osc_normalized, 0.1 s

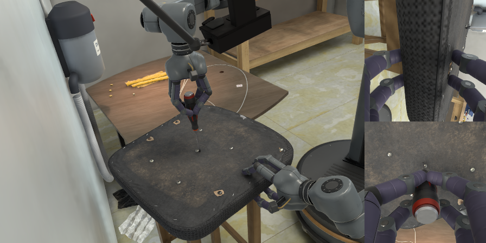R 674 -323 365, 1 0 -100, 88 -47 0, 0, tips 24 -6 170, 22 10 173, -22 5 174, -22 -7 175. L 647 -111 167, -11 -90 -43, -5 -42 90, 64, tips 22 46 175, 22 -37 175, -22 -37 175, -22 46 175. Camera 1243 319 873, -53 -65 -54, -71 69 -14

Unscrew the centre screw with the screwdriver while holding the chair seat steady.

[-0.003, 0.002, 0.000, 0.001, 0.001, 0.283, 1.00, 0.000, 0.000, 0.000, 0.000, 0.000, 0.000, 0.000, 0.000, 0.000, 0.000, 0.000, 0.000, 0.000, 0.000, 0.000, 0.000, 0.000, 0.000, 0.35, 0.000, 0.000, 0.000, 0.000, 0.000, 0.000, 0.000, 0.000, 0.000, 0.000, 0.000, 0.000]
